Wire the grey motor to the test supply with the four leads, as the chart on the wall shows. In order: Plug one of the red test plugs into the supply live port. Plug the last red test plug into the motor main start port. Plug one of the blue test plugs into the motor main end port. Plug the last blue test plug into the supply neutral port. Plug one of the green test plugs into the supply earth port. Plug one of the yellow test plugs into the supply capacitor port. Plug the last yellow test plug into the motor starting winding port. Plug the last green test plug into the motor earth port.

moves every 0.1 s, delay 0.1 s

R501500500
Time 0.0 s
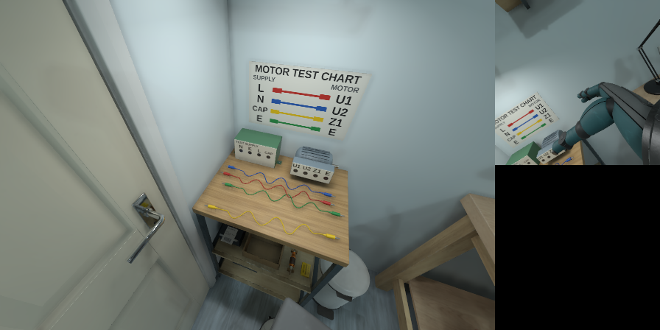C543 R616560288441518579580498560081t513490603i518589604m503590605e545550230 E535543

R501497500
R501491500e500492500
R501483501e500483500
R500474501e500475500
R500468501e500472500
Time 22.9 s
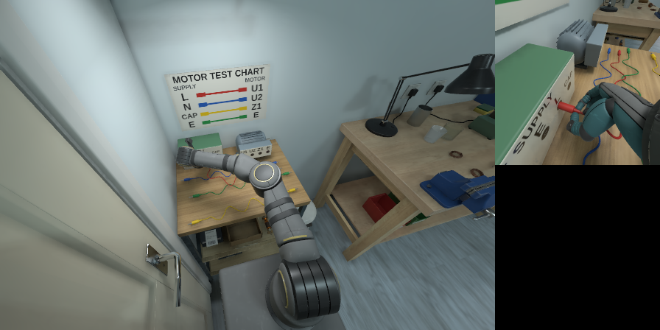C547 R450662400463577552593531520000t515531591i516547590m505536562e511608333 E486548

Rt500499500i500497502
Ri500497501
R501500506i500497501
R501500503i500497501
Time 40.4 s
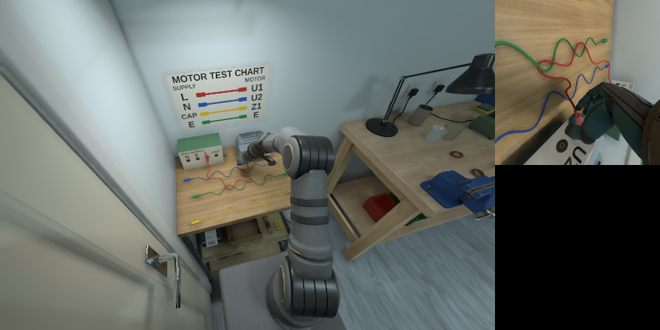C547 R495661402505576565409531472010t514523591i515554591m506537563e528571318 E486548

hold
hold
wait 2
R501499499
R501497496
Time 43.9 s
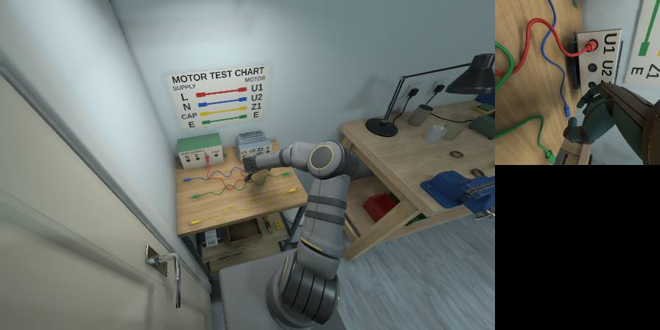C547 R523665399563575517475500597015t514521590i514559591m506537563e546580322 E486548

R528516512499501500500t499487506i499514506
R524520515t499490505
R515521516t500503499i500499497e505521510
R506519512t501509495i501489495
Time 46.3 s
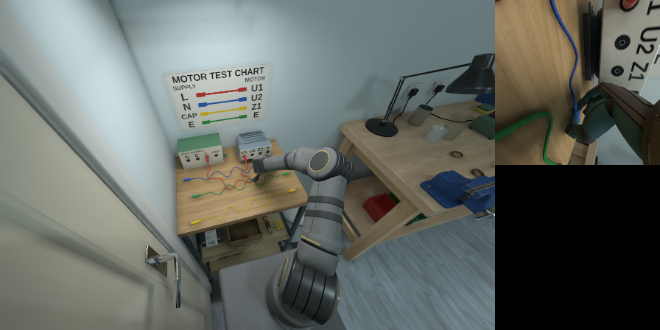C547 R531675406564576516476500597004t514527590i515548591m506537561e548588326 E486548

Rt501509496i501492496m500500497
Rm500500497
hold
R501500499i502491496m500500497
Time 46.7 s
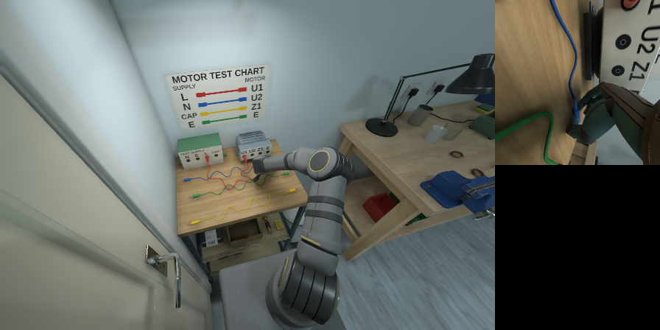C547 R531675406564576516476500597003t514527590i515548591m506537557e548588326 E486548

R501498497
R501494495500498500500
R500487492500495501500t502509496m500500498
R497477491500489501500t502506497i500494497
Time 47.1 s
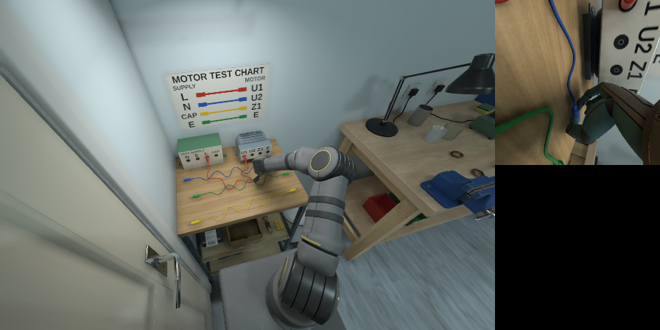C547 R531673404563576517474500596003t514527590i517548591m506537555e549586324 E486548

R494467490500482503500t501504499i499497499m500501498
R489464490500474503500e517467469
R485468489500467505500t501504498i500496498
R483476488500463505500t501506497
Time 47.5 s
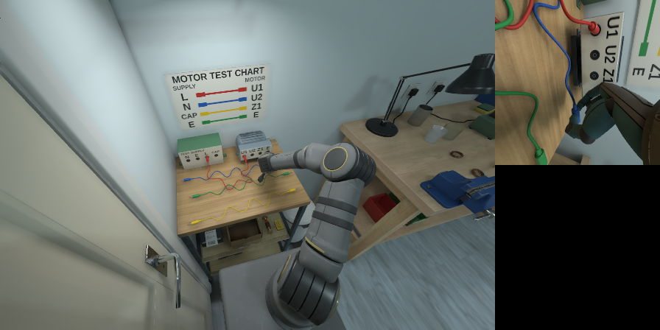C547 R528663402554578533450498587004t515527591i515548592m506538553e554576316 E486548

R481484487500462505500i501494497
R480489487499461505500t501507497
R479492488499461505500t501508496i501493496
R480493488499461506500t501509496i502492496
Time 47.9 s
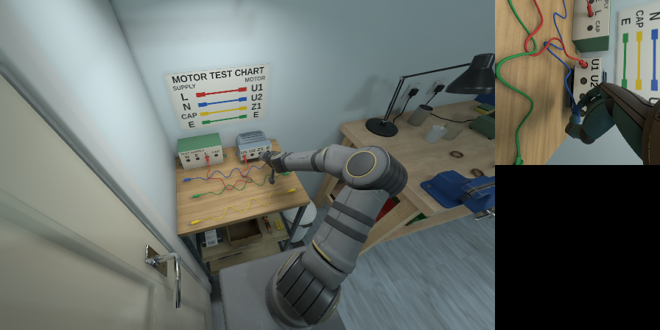C547 R520658398531580551418495557004t515527590i515548591m506538553e561573308 E486548

R480493489500461506500
R481492490500461506500t501510496i502491496
R481492491500460506500e517521502
R481495494500462506500e509522511
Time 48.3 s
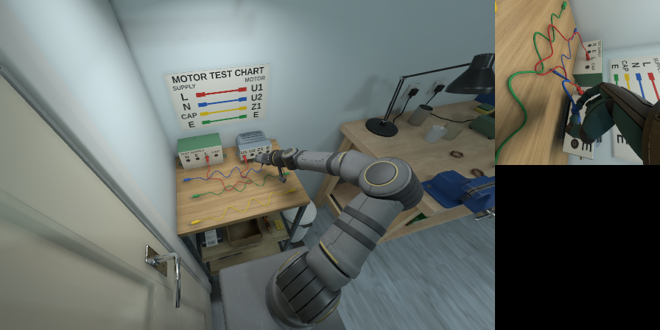C547 R513656395501581558402490517003t514527590i517547592m506538553e569579306 E486548

R482501500500464506500
R485508507500469505500
R489515514500475504500
R492516517500483503500
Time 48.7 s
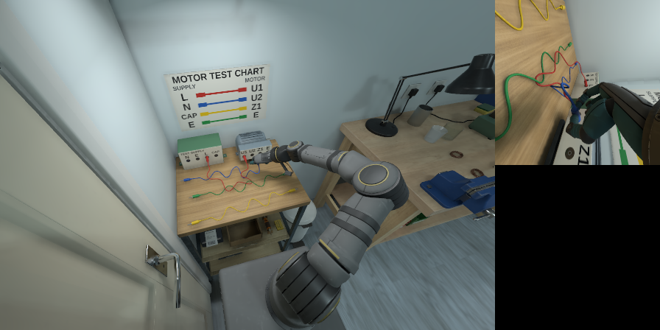C547 R507657396475580554403484480003t514527590i518547592m506538553e569588313 E486548

R495514514500490501500
R497508510500495500500
Rt503507497i499494496
R499501502t503504498i499496497
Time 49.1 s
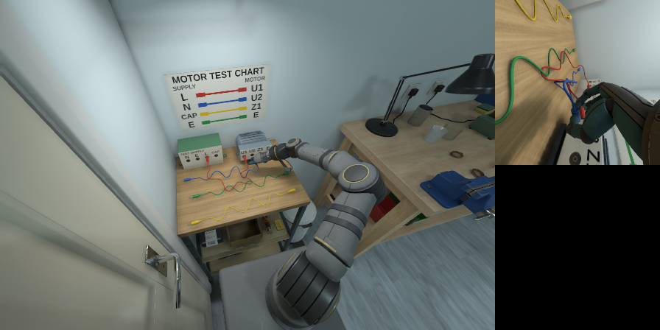C547 R505661400469580551406483471003t514527590i517547592m506538553e566594318 E486548

Ri499496498
R500500500
Rt500505498
hold
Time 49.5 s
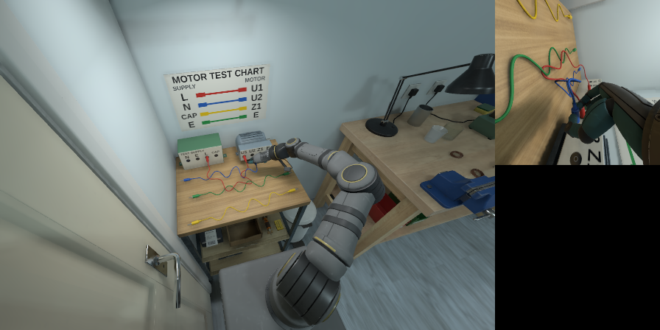C547 R505661400470580551406483471004t516527590i515548592m506538553e566594318 E486548

R499499503
R498499507
R498499507501500501500
hold
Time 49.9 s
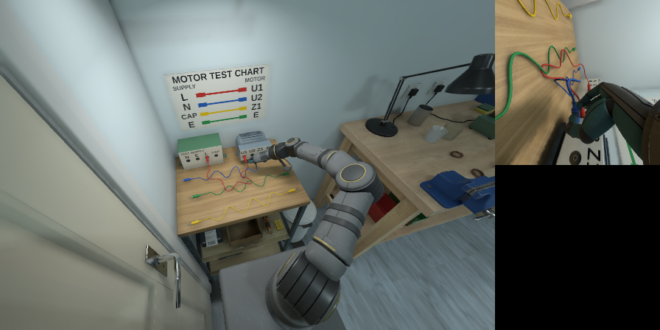C547 R505661401469580551406483471004t516527591i515548592m506538553e566595319 E486548

hold
R500500501500500500500
hold
hold
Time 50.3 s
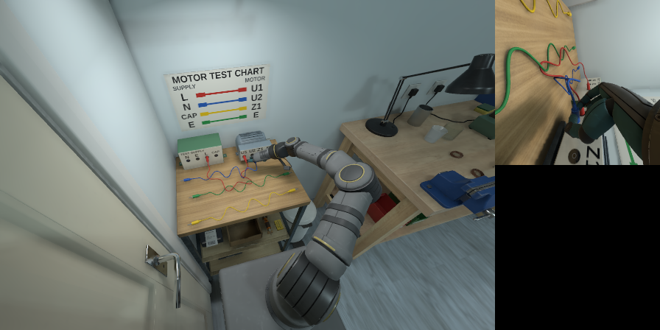C547 R504661402469580552406482471004t516527591i515548592m506538553e565595320 E486548

hold
R500499502502500500500
R499499504503499501500
R499499506
R498500507
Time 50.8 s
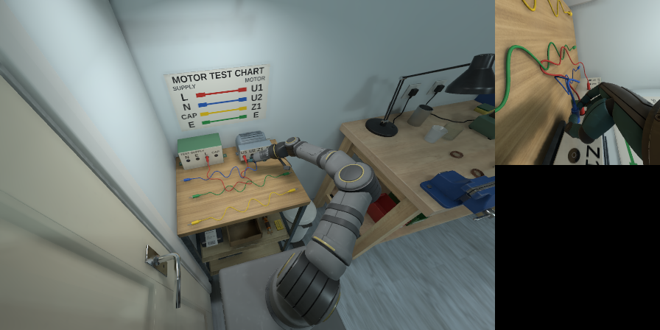C547 R504661403468579553406483470004t516527591i515548592m506538553e565596320 E486548

R498500508
R498500507
hold
hold
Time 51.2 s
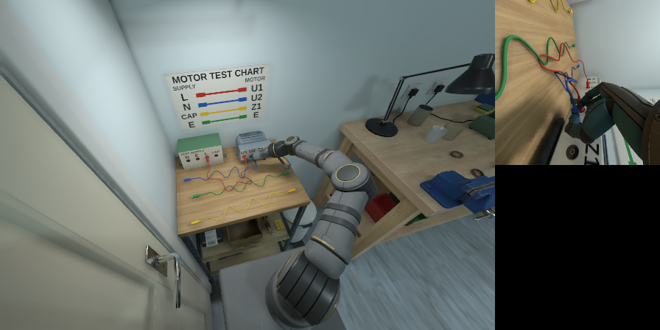C547 R504661405468578553407482469004t515527590i515548592m506538553e564598321 E486548

R500499502
Rt500506498i501494497
Rt500507497i501493496
R500500501t500508497i501492496
